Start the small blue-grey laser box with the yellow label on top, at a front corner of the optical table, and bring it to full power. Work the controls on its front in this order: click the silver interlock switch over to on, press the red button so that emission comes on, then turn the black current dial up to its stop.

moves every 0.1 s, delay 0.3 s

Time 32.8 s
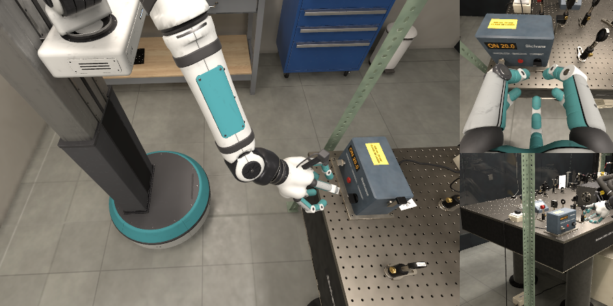C557 R559647317580559504457562435052t500468647i530490646m522531647r482526647l464488647e466525354

R499498500m498497500l503501500
Rl503501500
hold
hold
hold
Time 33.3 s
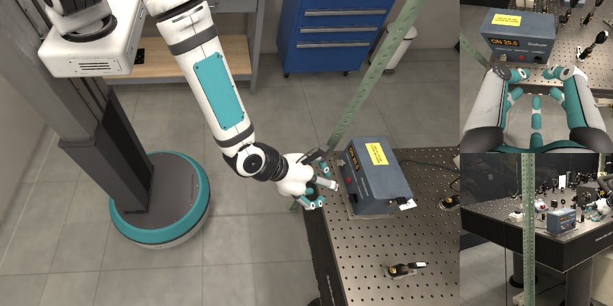C557 R558646317579561504457560433049t500468647i530490646m520527647r482526647l468490647e466524355

hold
R499499501
hold
hold
hold
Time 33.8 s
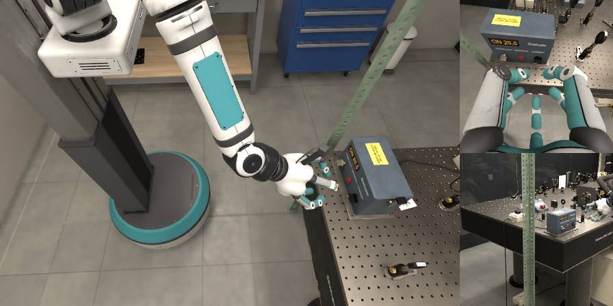C557 R558646317579561504457560433048t500468647i530490646m519526647r482526647l470490647e466524355

hold
hold
hold
hold
hold
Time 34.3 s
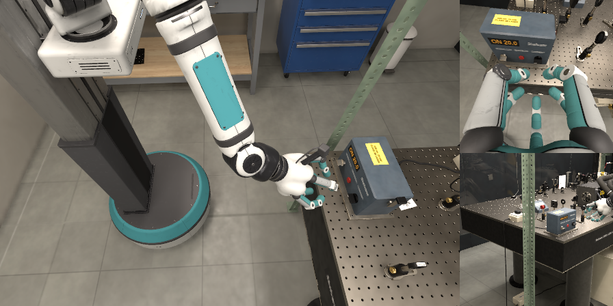C557 R558646317579561504457560433048t500468647i530490646m519526647r482526647l470490647e466524355

done
